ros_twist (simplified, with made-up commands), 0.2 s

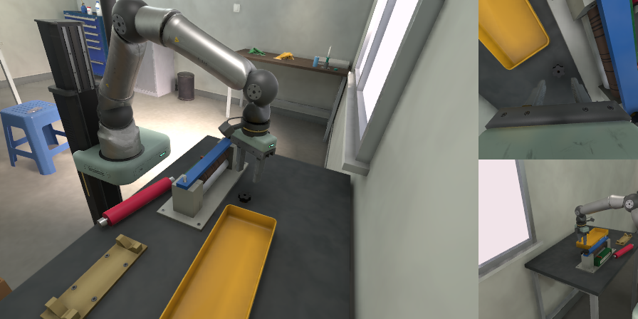R 596 -106 902, 0 0 -100, -92 40 0, 51. Camera 738 -616 1270, -27 80 -53, 92 37 10

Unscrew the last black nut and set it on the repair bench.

twist: {linear: {x: -0.010, y: 0.010, z: 0.124}, angular: {x: 0.00, y: -0.01, z: -1.96}}
gripper: {position: 0.051}
